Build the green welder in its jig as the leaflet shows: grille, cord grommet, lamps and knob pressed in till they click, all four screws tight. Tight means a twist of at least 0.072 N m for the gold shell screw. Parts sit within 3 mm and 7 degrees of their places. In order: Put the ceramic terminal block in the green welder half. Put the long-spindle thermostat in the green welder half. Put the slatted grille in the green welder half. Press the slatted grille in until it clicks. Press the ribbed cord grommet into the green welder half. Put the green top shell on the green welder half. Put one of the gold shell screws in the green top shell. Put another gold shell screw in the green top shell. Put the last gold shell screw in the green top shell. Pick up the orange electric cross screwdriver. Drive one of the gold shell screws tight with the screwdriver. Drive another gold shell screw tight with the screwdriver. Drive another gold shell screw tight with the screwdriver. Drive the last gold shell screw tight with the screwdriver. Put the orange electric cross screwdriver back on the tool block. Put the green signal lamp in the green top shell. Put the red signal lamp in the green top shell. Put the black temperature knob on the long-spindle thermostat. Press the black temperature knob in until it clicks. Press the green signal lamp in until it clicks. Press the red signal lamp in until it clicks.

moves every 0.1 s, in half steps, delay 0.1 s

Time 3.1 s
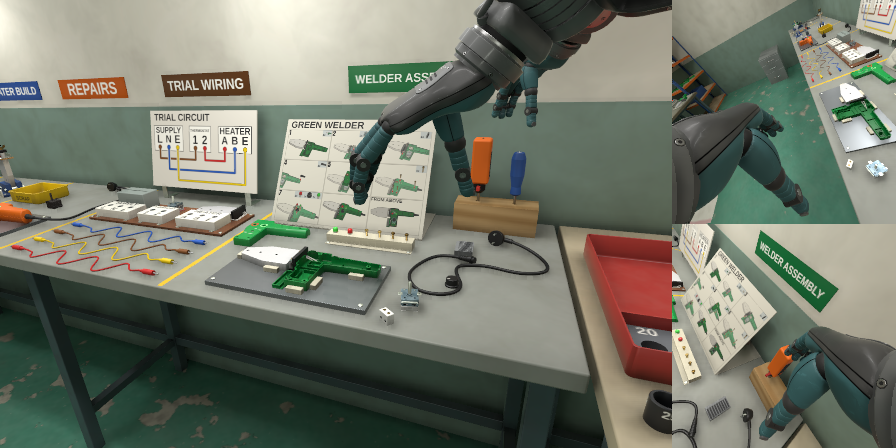C521 R587527461488599503483495598096t515488623i521606624m504606625r487607622e684459411 L521533363501599515599501486096t515512623i521394624m504394625r487393622e584469271

hold
L504498488
L513494470
L523492445
L529488428
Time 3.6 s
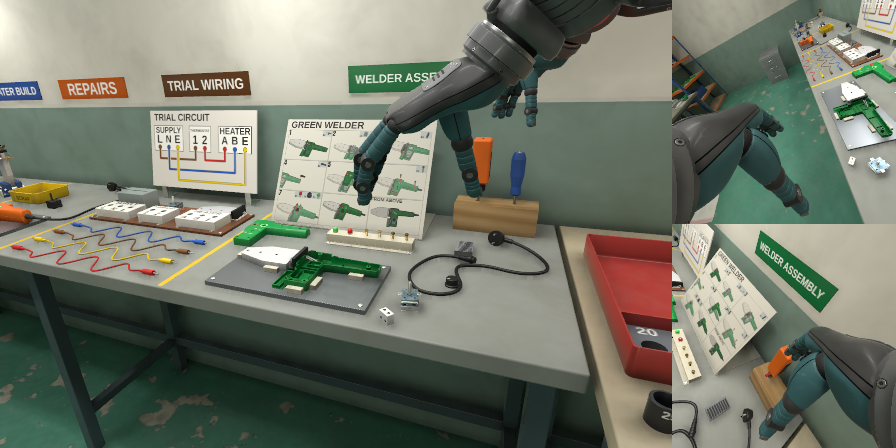C521 R587527461488599503483495598096t515488623i521606624m504606625r487607622e684459411 L523532359501599515599501486096t515512623i521394624m504394625r487393622e585469268

L534484412
L537484404
L537484402e525462403
L537482402e521454402
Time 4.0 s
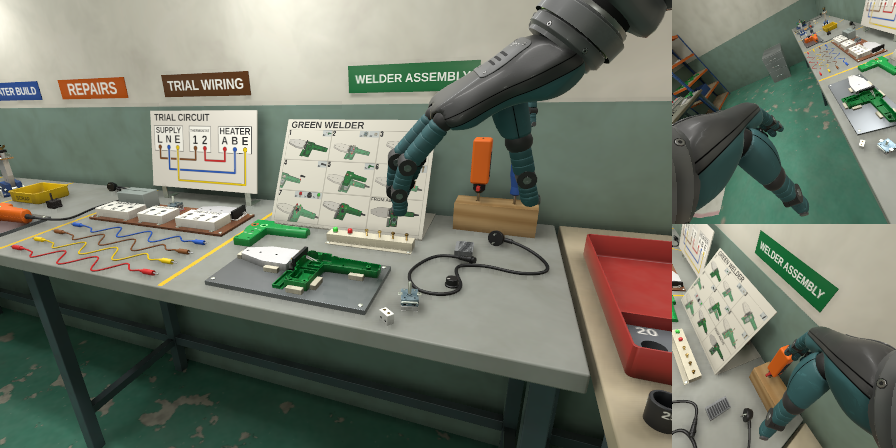C521 R587527461488599503483495598096t515488623i521606624m504606625r487607622e684459411 L530529340501599515599501487096t515512623i521394624m504394625r487393622e591465250

L537482402e523446404
L539484403e524440409
L539484403e521432412
L539484403e517422416
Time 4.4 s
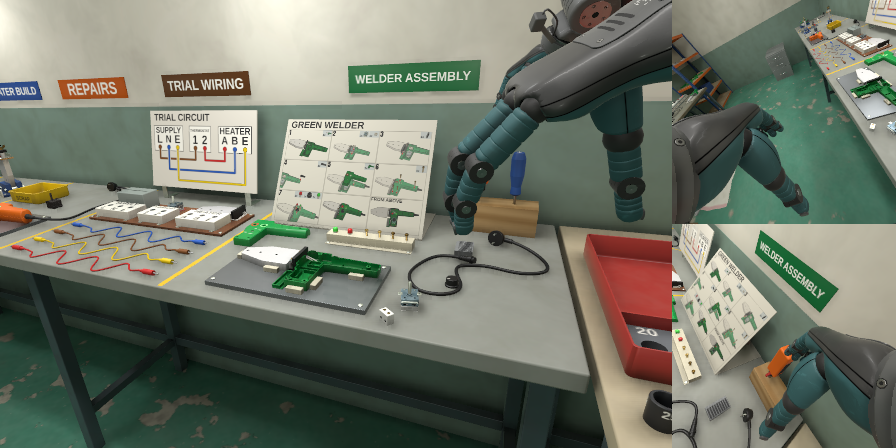C521 R587527461488599503483495598096t515488623i521606624m504606625r487607622e684459411 L538525319501599515599501486096t515512623i521394624m504394625r487393622e596454230

L537484402e512414421
L537484402e507406426
L537484406e502406436
L533484416e498410447
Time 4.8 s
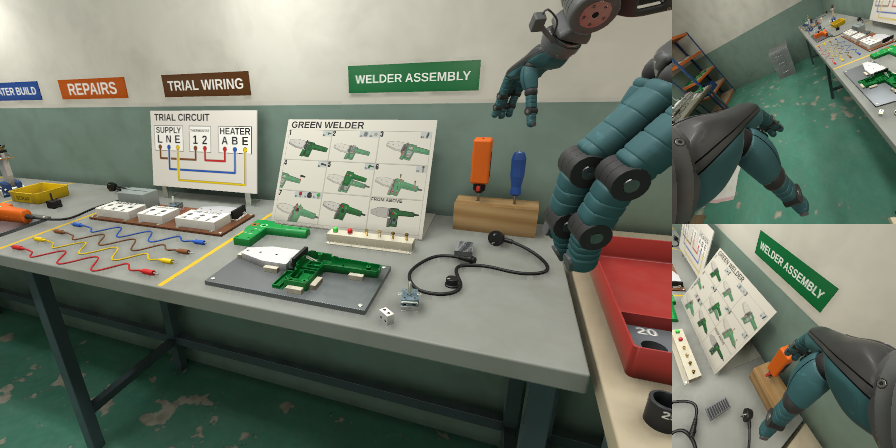C521 R587527461488599503483495598096t515488623i521606624m504606625r487607622e684459411 L546522298501599515599501486096t515512623i521394624m504394625r487393622e599436213

L526488433e494426463
L519492452
L510496471
L504498488
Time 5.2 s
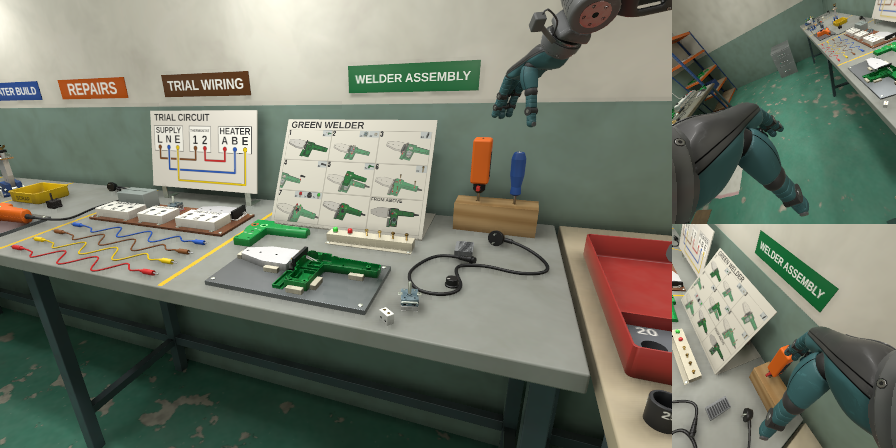C521 R587527461488599503483495598096t515488623i521606624m504606625r487607622e684459411 L551519285501599515599501486096t515512623i521394624m504394625r487393622e598420204

hold
hold
R501500496t500501500i500499500m500499500r500499500
R501496478500494500500t500512501i500488501m500488500r500488500
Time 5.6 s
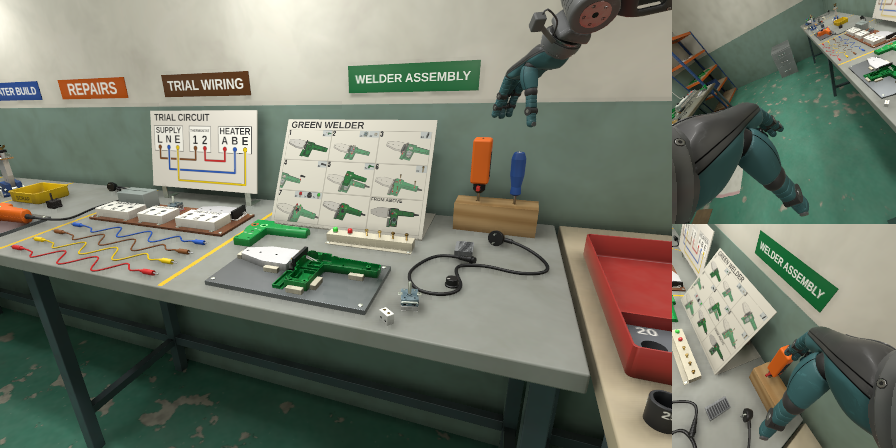C521 R587527461488599503483495598096t515488623i521606624m504606625r487607622e684459411 L551519285501599515599501487096t515512623i521394624m504394625r487393622e598418203

R503492456502486502500t500512501i500486501
R502494432501478504500t500514501i500487500m500488500r500489500
R497496411501472504500t500511500i500490500m500488500r500488500e533482485
R496500396501468504500i500497500m500498500r500493500e533480485
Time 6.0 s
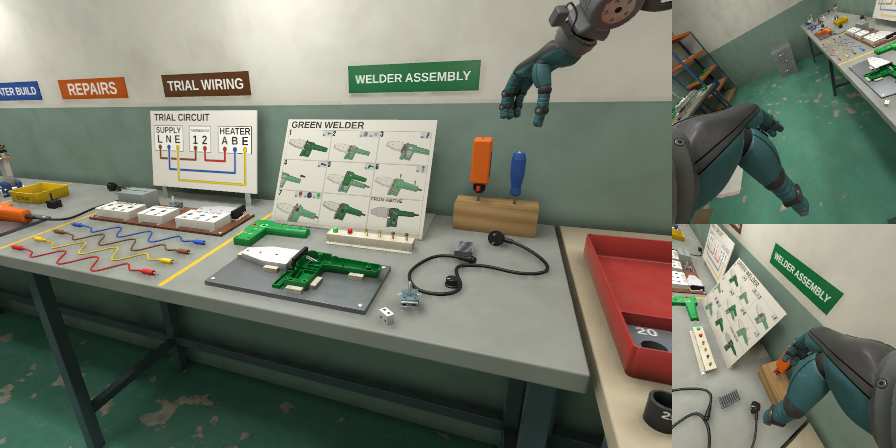C521 R587526450486599502471494596073t515503625i521589625m504592625r488593622e688457409 L551519285501599515599501487096t515512623i521394624m504394625r487393622e598418203

R498502391501466504500t501525498i500486500m500493500r500494500e531480484
R505506389501466504500t500507500i500496500m500497500e533478483
R511508390501466506500t501521497i500486499m500489499e533476483
R522510392499466506500t499489501i500505500m500499500e537470485
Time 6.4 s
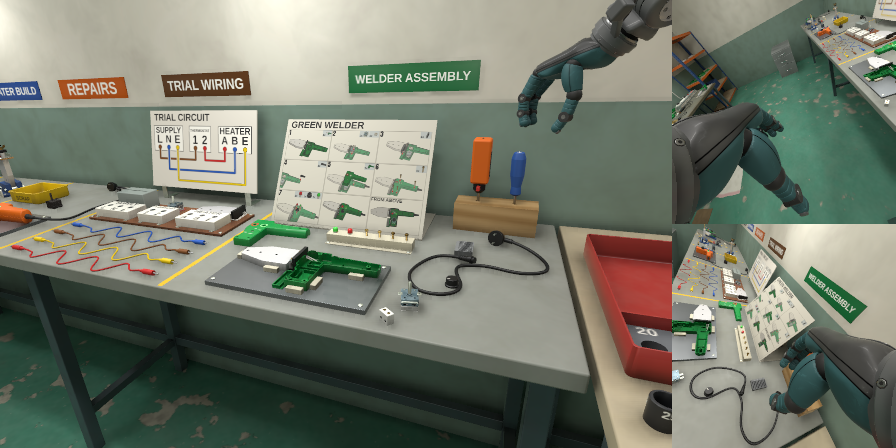C521 R587526430483599500452491587047t516520624i521579626m504585625r488585622e695453405 L551519285501599515599501487096t515512623i521394624m504394625r487393622e598418203

R534512394499464506500e538466488
R546514400499464506500e542462490
R557514405499466506500e542456490
R568514415499466506500
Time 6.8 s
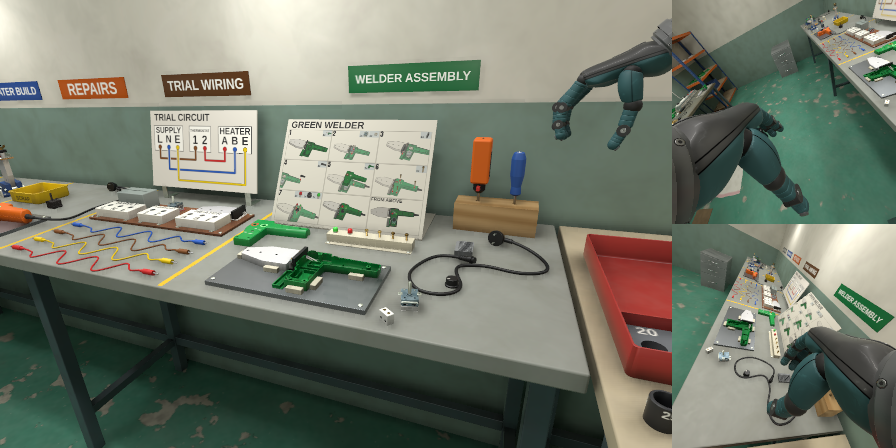C521 R595529404479598495429489569058t514511625i521584626m504584625r488585622e703446402 L551519285501599515599501487096t515512623i521394624m504394625r487393622e598418203

R577516423499466504500
R586516430497466504500
R589514437497466506500e539444486
R595514446497466506500e528450529
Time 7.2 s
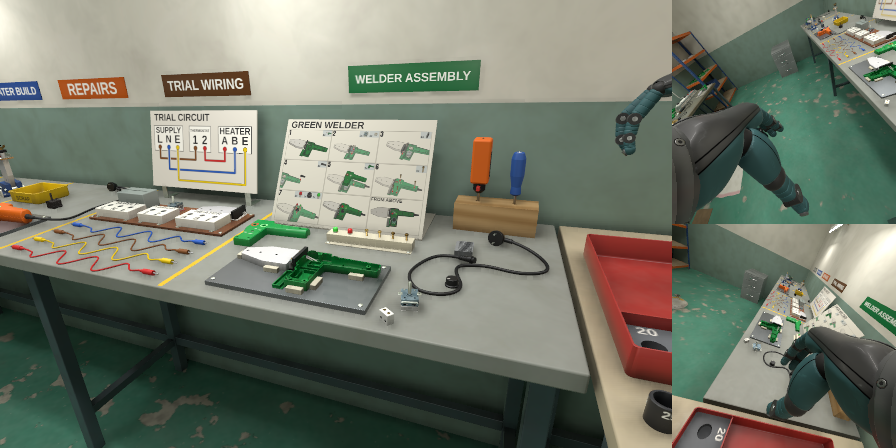C521 R611532388478597489414486550059t514510625i521584626m504584625r488585622e712435398 L551519285501599515599501487096t515512623i521394624m504394625r487393622e598418203

R599516448497464504500e508464596
R600514455497464506500e483480641
R597512458497466506500e462492640 L500500500
R591512459497468506500e453504610
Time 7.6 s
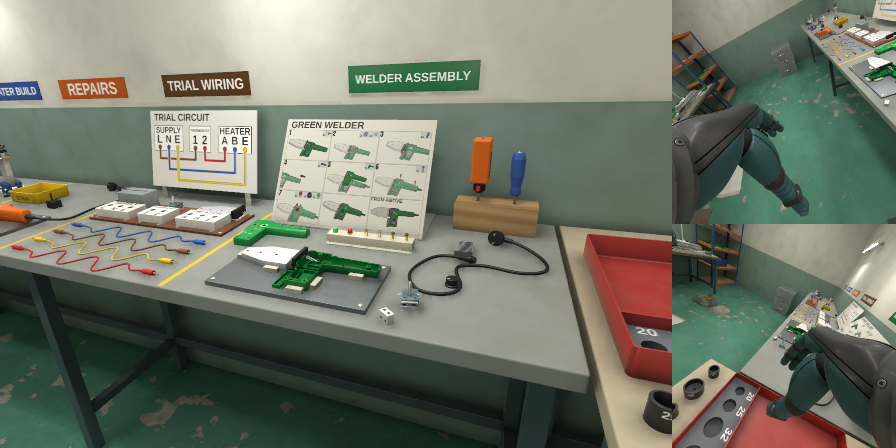C521 R633535376478596482405483526059t514510625i521584626m504584625r488585622e714427414 L551519285501599515599501487096t515512623i521394624m504394625r487393622e598418203

R579510459495472503500e453510580
R560508467496478501500e464514549
R538506473498484500500e476512527
R519502483e488508512
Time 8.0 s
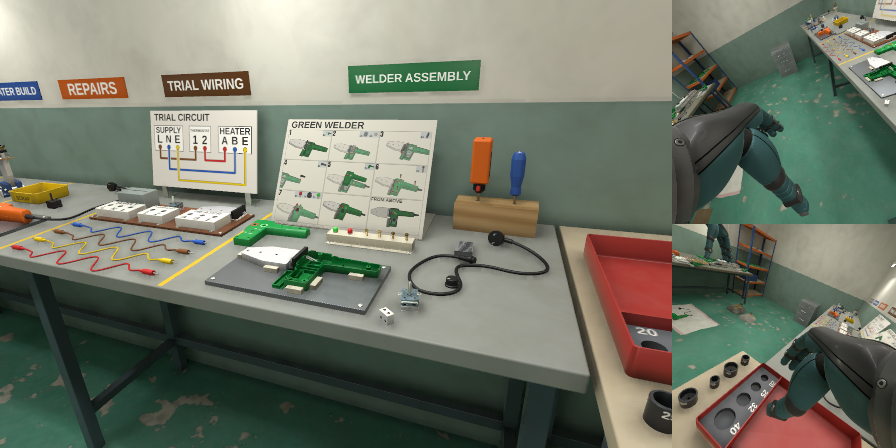C521 R648537368480595476402482508059t514510625i521584626m504584625r488585622e705428432 L551519285501599515599501487096t515512623i521394624m504394625r487393622e598418203

R505500495500498500500
hold
hold
hold
B503500497
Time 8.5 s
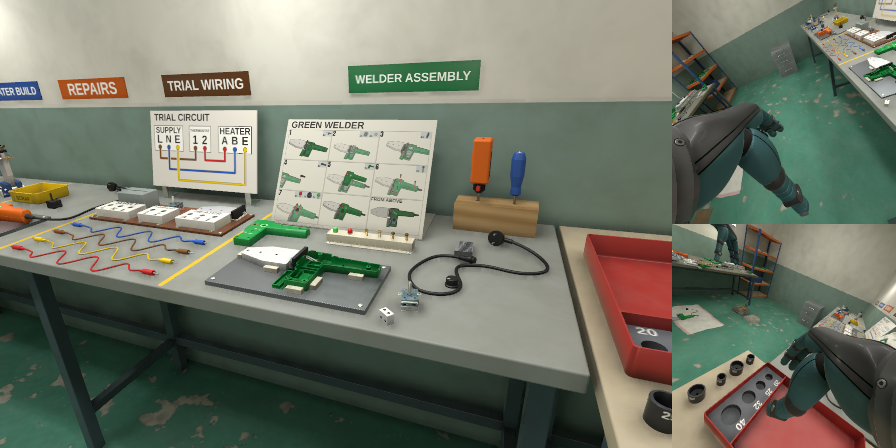C521 R649537367481595475402482506059t514510625i521584626m504584625r488585622e704429434 L551519285501599515599501487096t515512623i521394624m504394625r487393622e598418203

B508500491
B515500485
B521500479
B527501472
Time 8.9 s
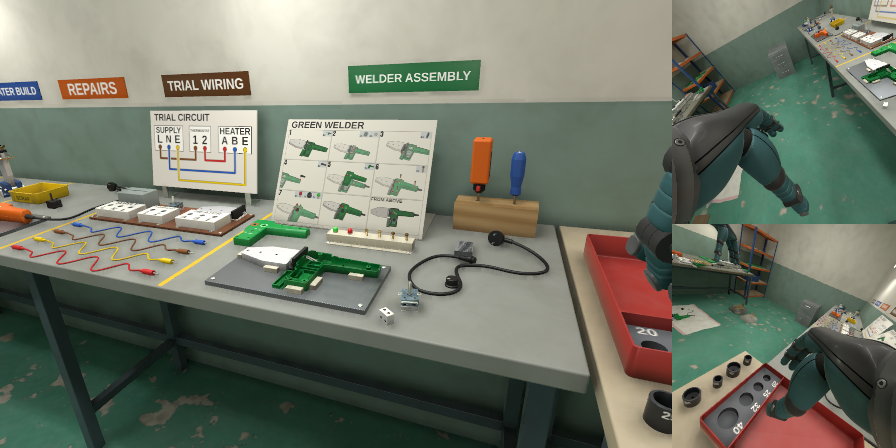C521 R647537368480595476402482509059t514510625i521584626m504584625r488585622e703429433 L546519289502599515599501484096t515512623i521394624m504394625r487393622e592418205

B533501466
B539502461
B544504456
B549506452
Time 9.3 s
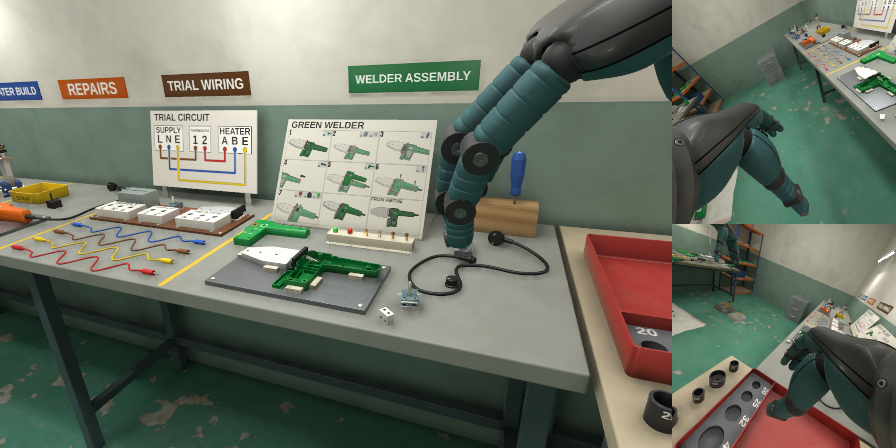C521 R636537371477595478404482520059t514510625i521584626m504584625r488585622e700429431 L528519303503599515596501473096t515512623i521394624m504394625r487393622e567418214

B554508447
B559511443
B562514440
B565518438
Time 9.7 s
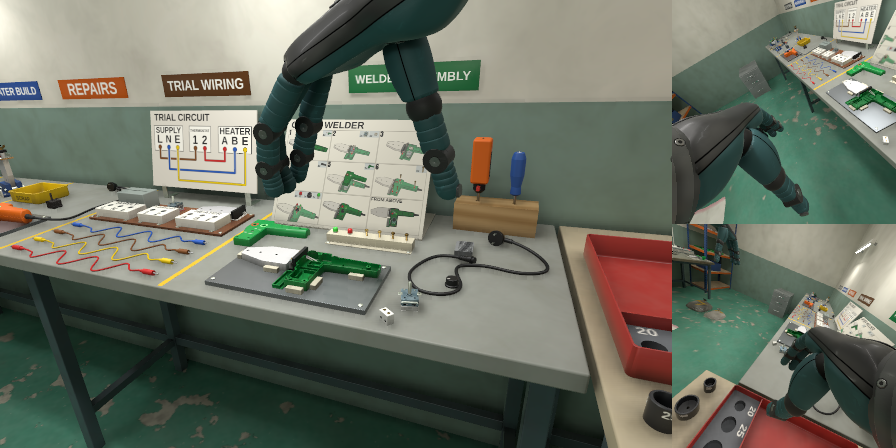C521 R618537376474595482408482535059t514510625i521584626m504584625r488585622e692429425 L501519326505599514591501458096t515512623i521394624m504394625r487393622e527418232

B567522435
B568526434
B567529433
B566533432
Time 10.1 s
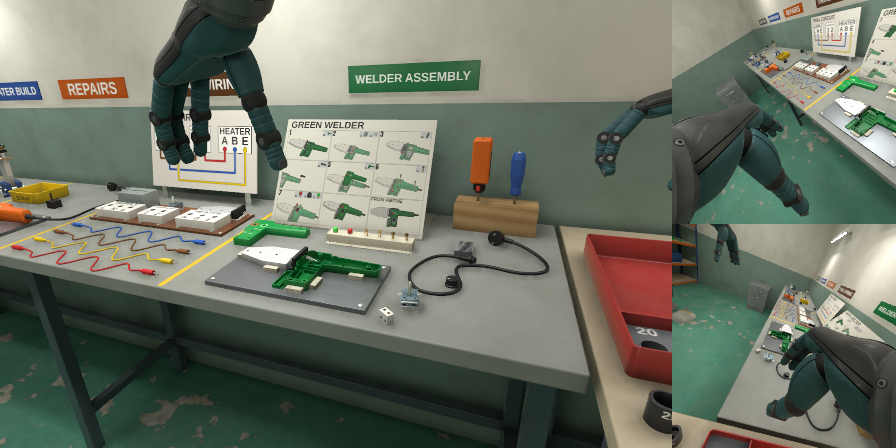C521 R595537382471595487417482552059t514510625i521584626m504584625r488585622e677429416 L469519355508599512581501442096t515512623i521394624m504394625r487393622e478418258

B564536432
B562539433
B558541435
B553542437
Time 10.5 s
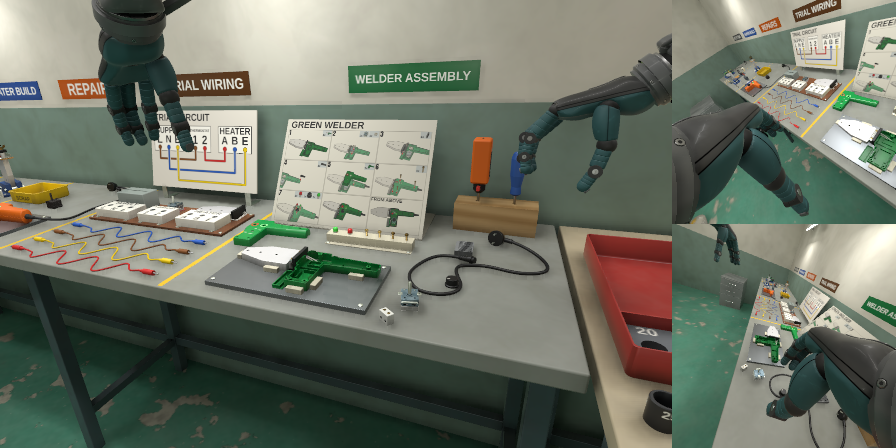C521 R573537386469595493427482566059t514510625i521584626m504584625r488585622e657429405 L444519382510599511570501428096t515512623i521394624m504394625r487393622e431418289

B549541440
B544541443
B538540447
B533538451
